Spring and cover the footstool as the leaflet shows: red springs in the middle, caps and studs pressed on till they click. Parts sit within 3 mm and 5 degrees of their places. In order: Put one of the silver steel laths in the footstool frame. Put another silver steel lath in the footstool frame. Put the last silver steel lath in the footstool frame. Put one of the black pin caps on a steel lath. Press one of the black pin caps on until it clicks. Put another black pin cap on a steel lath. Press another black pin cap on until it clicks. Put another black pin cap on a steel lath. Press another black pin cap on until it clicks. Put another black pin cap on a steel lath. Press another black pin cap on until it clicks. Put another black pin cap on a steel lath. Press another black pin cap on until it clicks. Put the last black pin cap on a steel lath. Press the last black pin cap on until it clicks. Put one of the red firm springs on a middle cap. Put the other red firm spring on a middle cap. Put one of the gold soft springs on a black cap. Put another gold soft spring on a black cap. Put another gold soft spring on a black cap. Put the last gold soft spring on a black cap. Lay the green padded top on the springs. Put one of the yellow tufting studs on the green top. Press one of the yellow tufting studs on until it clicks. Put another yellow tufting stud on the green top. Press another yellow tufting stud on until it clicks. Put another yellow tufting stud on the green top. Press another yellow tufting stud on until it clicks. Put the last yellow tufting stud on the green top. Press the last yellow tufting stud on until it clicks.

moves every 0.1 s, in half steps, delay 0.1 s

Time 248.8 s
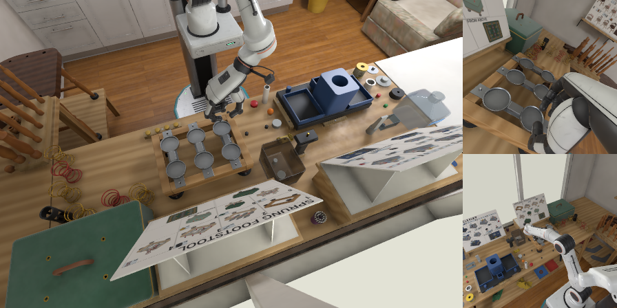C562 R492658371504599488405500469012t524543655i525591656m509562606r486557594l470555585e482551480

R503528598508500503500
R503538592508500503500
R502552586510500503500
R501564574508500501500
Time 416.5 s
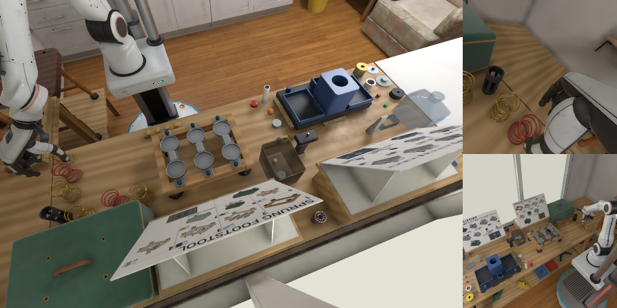C562 R333667329499600499417498445051t522516677i521616678m509562606r486558593l470555585e371539432

hold
hold
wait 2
R498500500
R496500499
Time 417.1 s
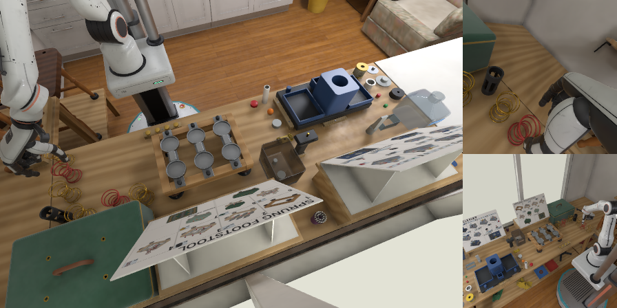C562 R333667328498600499417498445051t522516677i521616678m509562606r486558593l470555585e371539432

hold
R500498502
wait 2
R508512510
R515524516
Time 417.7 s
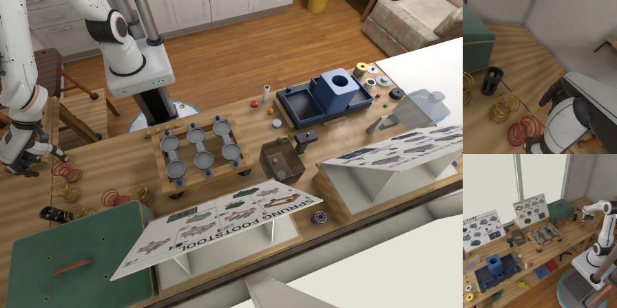C562 R333667328498600499417498445051t522516677i521616678m509562606r486558593l470555585e371539431

R512528513
R505524505
R502520502
R500512502
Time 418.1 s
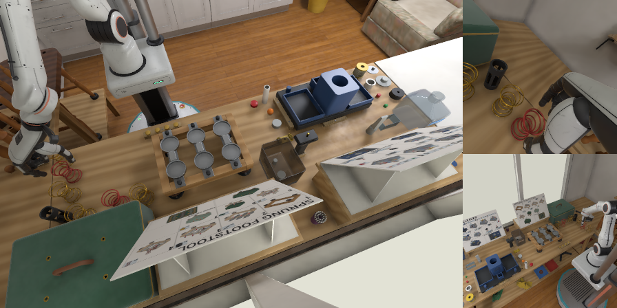C562 R335672330498600499417498445051t522516677i521616678m509562606r486558593l470555585e371540429

R500504502
hold
hold
Rt500504500i500495500
hold
